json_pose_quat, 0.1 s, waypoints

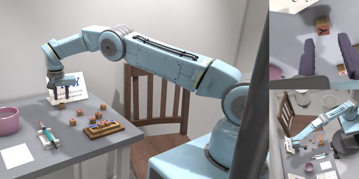R 715 282 857, 0 0 -100, -28 -96 0, 33. Camera -230 563 1281, 75 -54 -37, -57 -82 4
{"arm": {"position": [0.715, 0.282, 0.857], "rotation": [0.000, 0.990, -0.143, -0.001], "gripper": 0.033}}

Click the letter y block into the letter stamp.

{"arm": {"position": [0.717, 0.283, 0.857], "rotation": [-0.002, 0.990, -0.144, 0.000]}}
